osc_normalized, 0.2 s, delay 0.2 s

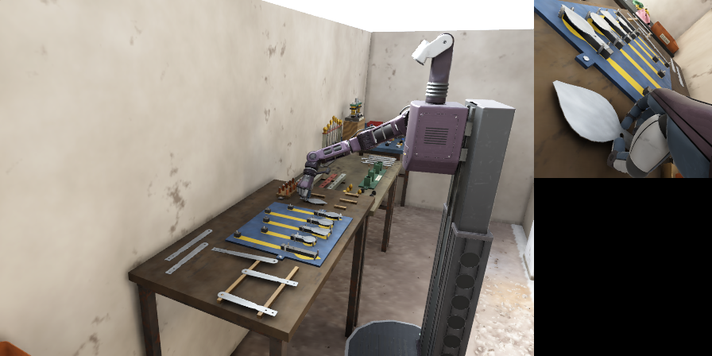R 500 -229 830, 1 5 -100, 19 98 5, 7, tips 14 25 90, 15 52 92, 5 37 57, -8 34 52, -18 33 46. Base. Camera 243 1307 1462, 27 -91 -32, -96 -29 1

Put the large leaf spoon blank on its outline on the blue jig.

[-0.006, -0.002, 0.047, 0.000, 0.000, 0.000, 1.00, 0.000, 0.000, 0.000, 0.000, 0.000, 0.000, 0.000, 0.000, 0.000, 0.000, 0.006, -0.005, 0.000, 0.000, 0.000, 0.000, 0.000, 0.000]
